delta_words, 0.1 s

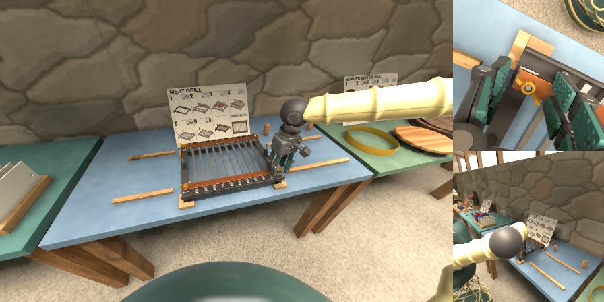R 204 435 413, 0 100 0, -93 0 -38, 50. Base. Head 0 41. Camera 521, 0 65 76, 100 0 0

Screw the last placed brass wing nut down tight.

R left 1 ccw 26 B500500500 E499500
